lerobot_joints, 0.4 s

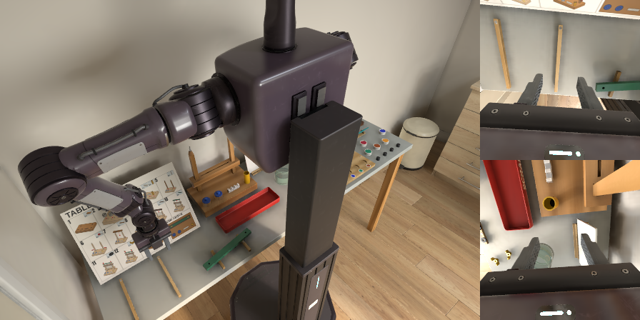R joints 52 42 -85 95 -67 -22 -133, 383 -143 931, -7 11 -99, 100 -3 -8, 66. L joints 65 91 -130 114 -27 -22 100, 190 403 907, 0 1 -100, 0 -100 -1, 54. Torso joints 945. Base. Camera -463 452 1797, 64 -40 -66, -57 -82 -7
{"right_j1.pos": 52.0, "right_j2.pos": 41.7, "right_j3.pos": -85.2, "right_j4.pos": 94.6, "right_j5.pos": -67.5, "right_j6.pos": -21.6, "right_j7.pos": -132.8, "right_grip.pos": 60, "left_j1.pos": 65.0, "left_j2.pos": 90.6, "left_j3.pos": -129.6, "left_j4.pos": 114.4, "left_j5.pos": -27.3, "left_j6.pos": -22.1, "left_j7.pos": 100.2, "left_grip.pos": 49, "t1.pos": 944.9, "forward.pos": 0.0, "left.pos": 0.0, "turn_left.pos": 0.0}

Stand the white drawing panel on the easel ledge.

{"right_j1.pos": 55.3, "right_j2.pos": 44.4, "right_j3.pos": -86.4, "right_j4.pos": 89.5, "right_j5.pos": -68.2, "right_j6.pos": -22.6, "right_j7.pos": -140.1, "right_grip.pos": 60, "left_j1.pos": 65.0, "left_j2.pos": 90.7, "left_j3.pos": -129.6, "left_j4.pos": 114.4, "left_j5.pos": -27.3, "left_j6.pos": -22.1, "left_j7.pos": 100.1, "left_grip.pos": 49, "t1.pos": 944.9, "forward.pos": 0.0, "left.pos": 0.0, "turn_left.pos": 0.0}
